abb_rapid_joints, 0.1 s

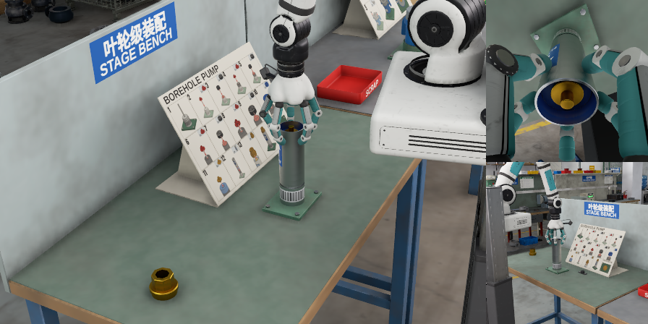R joints 17 25 138 0 17 165, 387 -97 193, 0 0 -100, -100 4 0, 59, tips 0 -39 146, 36 -12 146, 22 30 146, -22 30 147, -36 -12 146. Torso joints 867. Base. Camera 14 1334 951, 28 -82 -49, -95 -30 -5
MoveAbsJ [16.8,24.5,138.1,0.2,17.2,165.2], vmax, fine, tool0;
g_MoveTo 58.9;
Set_thumb [0.0,-38.5,146.2];
Set_index [35.9,-11.9,146.3];
Set_middle [21.7,30.0,146.2];
Set_ring [-21.7,29.8,146.7];
Set_little [-35.8,-11.7,146.4];
Set_torso [867.4];
Set_base [0.0,0.0,0.0];

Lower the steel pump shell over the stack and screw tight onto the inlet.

MoveAbsJ [16.8,24.6,138.1,0.2,17.1,146.5], vmax, fine, tool0;
g_MoveTo 70.8;
Set_thumb [0.0,-42.7,146.2];
Set_index [40.1,-13.5,146.3];
Set_middle [25.8,35.9,146.4];
Set_ring [-26.3,35.0,145.7];
Set_little [-40.9,-13.2,146.4];
Set_base [0.0,-0.1,0.0];
